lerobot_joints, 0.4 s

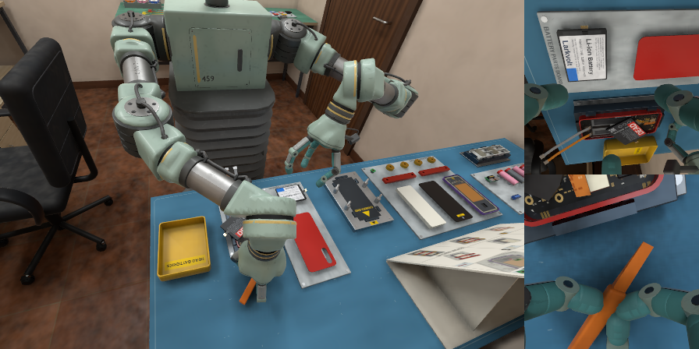R joints 84 -1 -94 45 119 -100 30, 620 2 809, 0 0 -100, 68 74 0, 8, tips 0 -15 129, 6 9 131, -5 9 130. L joints 69 50 -55 127 -129 111 69, 426 166 931, 14 -34 -93, 84 54 -7, 78, tips 0 47 147, 41 -24 147, -40 -23 147. Torso joints 296. Base. Camera 806 -85 1345, -66 24 -71, 25 96 9
{"right_j1.pos": 84.3, "right_j2.pos": -1.3, "right_j3.pos": -94.3, "right_j4.pos": 44.9, "right_j5.pos": 119.4, "right_j6.pos": -99.6, "right_j7.pos": 29.7, "right_grip.pos": 5, "right_thumb_x.pos": 0.0, "right_thumb_y.pos": -14.9, "right_thumb_z.pos": 129.5, "right_index_x.pos": 5.8, "right_index_y.pos": 8.6, "right_index_z.pos": 130.7, "right_middle_x.pos": -5.3, "right_middle_y.pos": 8.7, "right_middle_z.pos": 130.4, "left_j1.pos": 68.6, "left_j2.pos": 49.9, "left_j3.pos": -54.7, "left_j4.pos": 127.1, "left_j5.pos": -128.6, "left_j6.pos": 111.3, "left_j7.pos": 69.4, "left_grip.pos": 55, "left_thumb_x.pos": 0.0, "left_thumb_y.pos": 46.9, "left_thumb_z.pos": 146.7, "left_index_x.pos": 40.9, "left_index_y.pos": -23.9, "left_index_z.pos": 146.8, "left_middle_x.pos": -40.3, "left_middle_y.pos": -23.3, "left_middle_z.pos": 146.6, "t1.pos": 296.4, "forward.pos": 0.0, "left.pos": 0.0, "turn_left.pos": 0.0}

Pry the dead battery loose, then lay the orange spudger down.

{"right_j1.pos": 83.3, "right_j2.pos": -1.5, "right_j3.pos": -94.4, "right_j4.pos": 44.3, "right_j5.pos": 118.2, "right_j6.pos": -98.5, "right_j7.pos": 28.9, "right_grip.pos": 10, "right_thumb_x.pos": 0.0, "right_thumb_y.pos": 6.2, "right_thumb_z.pos": 112.8, "right_index_x.pos": -16.9, "right_index_y.pos": -9.4, "right_index_z.pos": 101.0, "right_middle_x.pos": 17.0, "right_middle_y.pos": -9.8, "right_middle_z.pos": 101.0, "left_j1.pos": 68.6, "left_j2.pos": 50.0, "left_j3.pos": -54.7, "left_j4.pos": 127.1, "left_j5.pos": -128.6, "left_j6.pos": 111.2, "left_j7.pos": 69.4, "left_grip.pos": 55, "left_thumb_x.pos": 0.0, "left_thumb_y.pos": 47.5, "left_thumb_z.pos": 146.6, "left_index_x.pos": 41.3, "left_index_y.pos": -23.6, "left_index_z.pos": 146.9, "left_middle_x.pos": -40.3, "left_middle_y.pos": -23.2, "left_middle_z.pos": 146.7, "t1.pos": 296.5, "forward.pos": 0.1, "left.pos": -0.1, "turn_left.pos": 0.0}
